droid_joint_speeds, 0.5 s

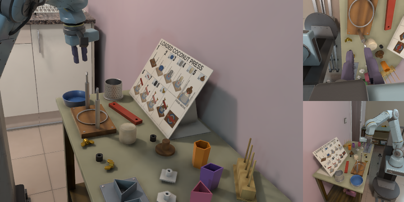R joints -60 -24 -95 105 -53 84 -69, 289 -347 271, 2 -8 -100, 31 -95 8, 20. Torso joints 437. Camera -684 -166 612, 81 -39 -44, -39 -92 8

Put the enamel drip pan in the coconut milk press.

[-0.89, -0.28, -0.38, -0.07, -0.31, -0.18, 0.47, 0.73, -0.001]
